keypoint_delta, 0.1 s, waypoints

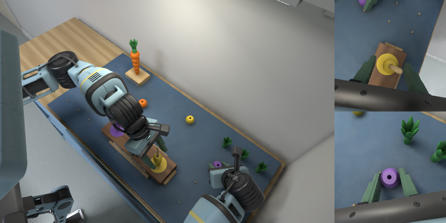R 193 744 261, -9 80 59, 99 0 15, 37. L -14 666 263, 39 88 -25, -52 -1 -85, 58. Base. Camera 774, 2 84 55, 100 -3 0

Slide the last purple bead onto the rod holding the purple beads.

R499475502505502499496502498 L492482505501500501500499502 B500501500
